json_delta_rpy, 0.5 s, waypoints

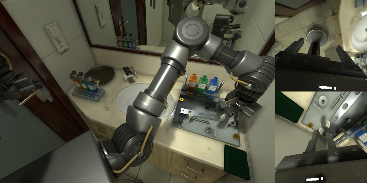R -29 -745 148, -2 -20 -98, 99 -11 0, 32. L 387 -22 343, 0 0 -100, 0 -100 0, 110. Base. Camera -101 -212 690, 62 -33 -71, -54 -84 -9

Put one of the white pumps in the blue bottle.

{"right": {"position": {"x": -0.6, "y": -7.8, "z": -33.6}, "grip": 0.24}, "left": {"position": {"x": 0.0, "y": -0.1, "z": 0.0}}, "base": {"forward": 0.2, "left": 0.0, "turn_left": 0.0}}
